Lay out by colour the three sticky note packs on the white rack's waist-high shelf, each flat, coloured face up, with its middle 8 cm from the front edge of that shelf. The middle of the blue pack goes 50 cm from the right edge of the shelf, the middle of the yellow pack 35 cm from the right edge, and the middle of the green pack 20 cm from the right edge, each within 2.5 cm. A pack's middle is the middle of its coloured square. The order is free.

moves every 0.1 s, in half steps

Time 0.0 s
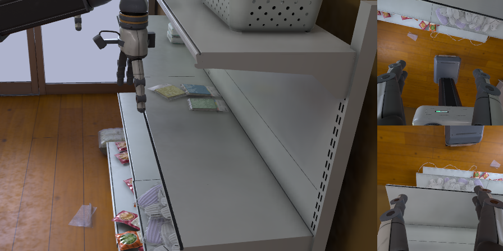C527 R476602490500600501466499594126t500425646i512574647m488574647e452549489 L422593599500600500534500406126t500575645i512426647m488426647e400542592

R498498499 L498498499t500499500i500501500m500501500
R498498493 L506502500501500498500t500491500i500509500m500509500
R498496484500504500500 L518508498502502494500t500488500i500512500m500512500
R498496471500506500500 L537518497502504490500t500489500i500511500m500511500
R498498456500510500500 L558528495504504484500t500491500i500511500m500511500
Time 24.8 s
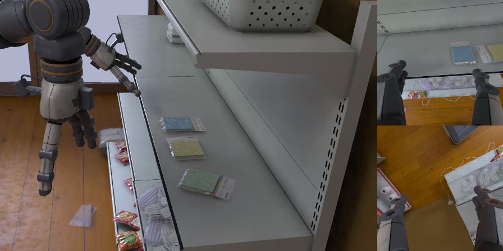C527 R458602414500600501522499598126t500425646i512574647m488574647e437548425 L470627570576563516512511401126t500575646i512426646m488426647e399587561

hold
hold
hold
hold
hold
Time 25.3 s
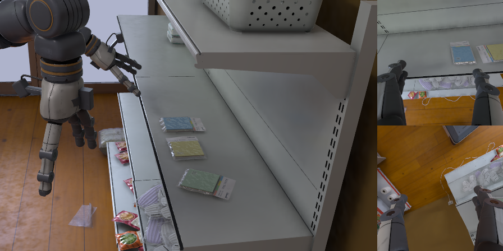C527 R458602414500600501522499598126t500425646i512574647m488574647e437548425 L470627570576563516512511401126t500575646i512426646m488426647e399587561

hold
hold
hold
hold
hold
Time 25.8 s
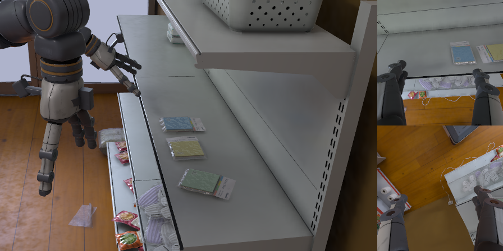C527 R458602414500600501522499598126t500425646i512574647m488574647e437548425 L470627570576563516512511401126t500575646i512426646m488426647e399587561

done
